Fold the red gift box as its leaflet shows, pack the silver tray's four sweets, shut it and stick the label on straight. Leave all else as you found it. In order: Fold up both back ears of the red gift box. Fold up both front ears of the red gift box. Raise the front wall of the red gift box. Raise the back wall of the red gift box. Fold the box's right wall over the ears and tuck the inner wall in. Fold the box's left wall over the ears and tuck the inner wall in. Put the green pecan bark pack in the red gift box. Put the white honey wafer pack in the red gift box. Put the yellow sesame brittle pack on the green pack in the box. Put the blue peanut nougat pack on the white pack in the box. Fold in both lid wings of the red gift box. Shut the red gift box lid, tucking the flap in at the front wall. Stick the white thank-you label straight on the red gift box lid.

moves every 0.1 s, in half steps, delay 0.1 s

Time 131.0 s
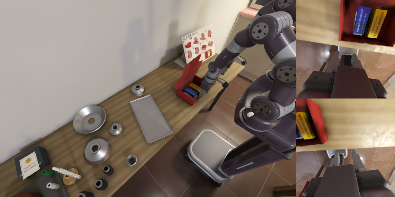C552 R640672451500600498554502584039e658551432 L587672398502600500583498556040e602554368

R420440523492420502500 L402442513504580492500
R420438525492418504500 L400440515502582492500
R422442527492418504500 L402442515502582492500
R424448533494418508500 L406450523508584494500
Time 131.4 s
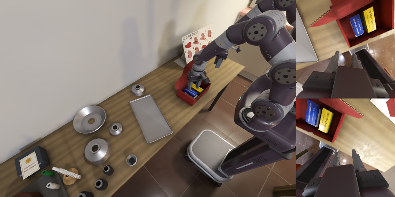C552 R624660457501600492499508600039e654549430 L567660402508600499600492502040e593552365

R424462537494420514500 L412462533514582496500
R425478545496422524500 L425478549524580500500
R429498549498426530500 L437496561532574502500
R445528543498440528500 L455526555528560502500
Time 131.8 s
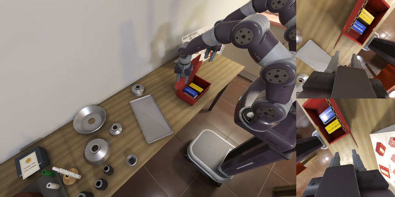C552 R608655466493599488445506583039e650554435 L551655411512599509584494447040e584557367

R462552531500456522500 L469552540520546500500
R482562516500478514500 L484562522512526500500
R496554504 L496554506
R504532496502500502500 L504530496
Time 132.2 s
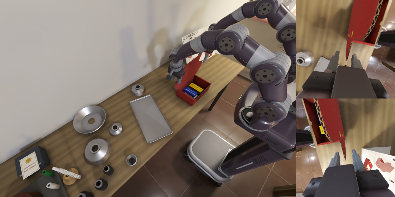C552 R603667471486598484429501570039e646563442 L546666417515598514571500429040e577566371

hold
hold
hold
L500500500
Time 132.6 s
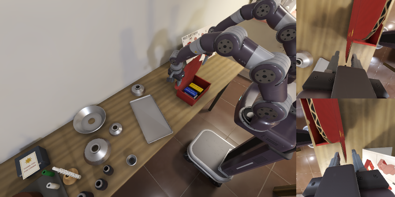C552 R603668470485598486429500570039e646564442 L547667416514598515571500430040e577567371

hold
R502500500
R502500500
hold
hold
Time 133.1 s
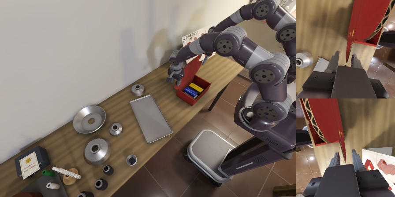C552 R603668471485598486429500570039e645564442 L547668417514598515571500430040e577567371

R504496500498500500470 L504498498500500500469
R510496500498504500500 L508496496500496500500
R514496494500522500500 L516496492500478500500
R518498484500546500500 L522498486500454500500
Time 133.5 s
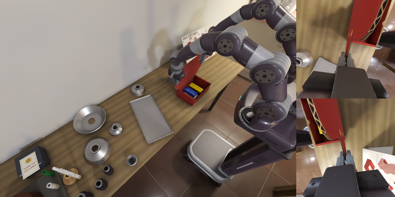C552 R604668470485598486433500575009e647563442 L548667416514598516575500434008e578566371

R518496474500568500500 L528498484498432500500
R516496468500582500500 L534498484498420500500
R512498464500584500500 L538496487500416500500
R507498460500586500500 L540496493500412500500
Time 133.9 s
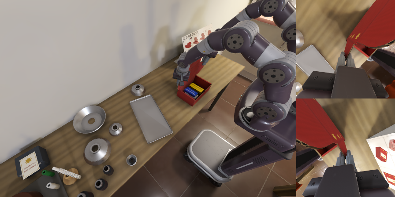C552 R607668465480598496481500598010e649557436 L554667413504598520598500482009e584560368

R501498458498588500500 L540498499498412500500
R493498460498586500500 L538500505498414500500
R488500464500582500500 L534500512500416500500
R484500468500580498500 L532500516500420500500
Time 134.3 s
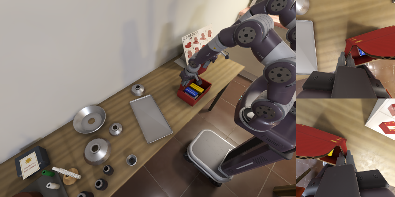C552 R607668457481598509542500591009e647553428 L562667414491598519590500543009e592556370

R482498472500574500500 L528498520500426500500
R480498476500568500500 L524498520500432500500
R482498478500560500500 L518498518500440500500
R484498484500548500500 L512498516500452500500
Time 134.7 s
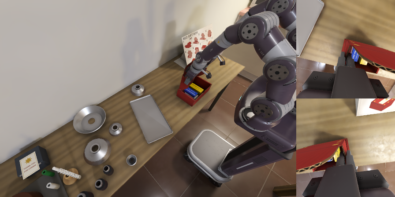C552 R603668452488598517580500561009e643553423 L566667418484598512560500580009e597556374

R490498490500528502500 L508498510500472500500
hold
hold
hold
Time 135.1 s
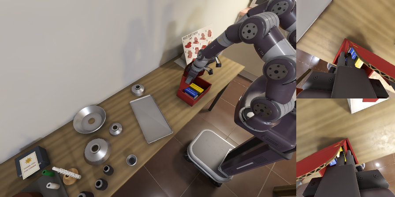C552 R601668451489598518586500550009e642554422 L567667419482598510549500587009e598557375

R518498508492468492540 L494498482494532494540
R534496518486436484540 L484496466486562486540
R540496523484422484540 L477496458484578482540
R540496527486420488500 L475498458488580482510
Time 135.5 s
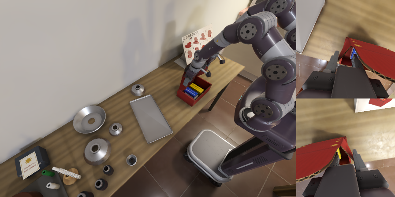C552 R607667454493599507564499577054e644553427 L564667414493600507576501564053e593556373

R540498531486418498500 L471496458498580486500
R539498537486418508500 L465496460510580486500
R535498542488422518500 L460498465520578488500
R531498544490422526500 L456500471526578488500
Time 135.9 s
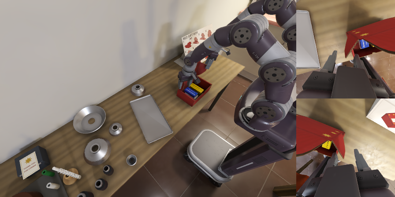C552 R614667462488599492512509599053e650555436 L557666406507599512599491513054e584557367

R517498546494422530500 L456498483530578494500
R501496546502424532500 L456498499532578502500
R477496542512426532500 L458498523532574514500
R457496539522430530500 L461496543532570522500
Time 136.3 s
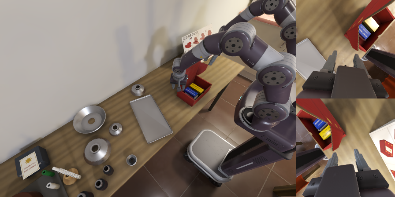C552 R614667471474595482457506590053e655559445 L547666406517595525591494458054e576562363

R448496531524440528500 L467496550528560524500
R454496523522452524500 L475496544522546522500
R472496512514472516500 L486498528514528514500
hold
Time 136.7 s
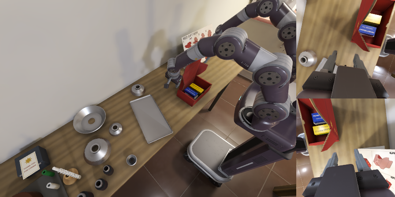C552 R605666477465592484430486570053e653563447 L541666415515593535571514431054e574565364

hold
hold
L502498498
hold
hold
